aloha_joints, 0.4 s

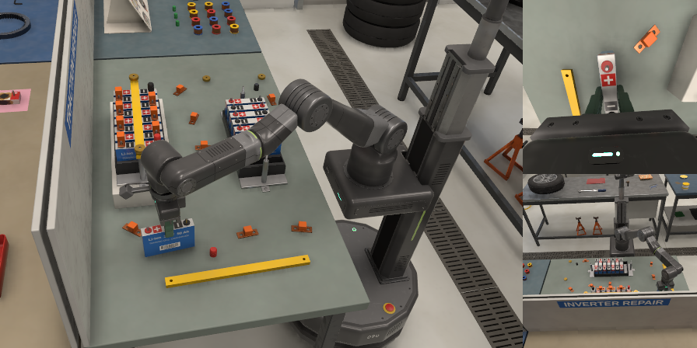R joints -27 64 26 0 91 20, 737 271 79, -1 -1 -100, 12 -99 1, 26. Torso joints 407. Base. Camera 765 1121 1067, -21 -70 -68, -97 21 8
[-0.470, 1.116, 0.449, -0.002, 1.584, 0.349, 0.23, 0.407, 0.000, 0.000, 0.000]

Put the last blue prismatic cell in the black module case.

[-0.452, 0.945, 0.539, -0.002, 1.661, -0.021, 0.00, 0.407, 0.000, 0.000, 0.000]
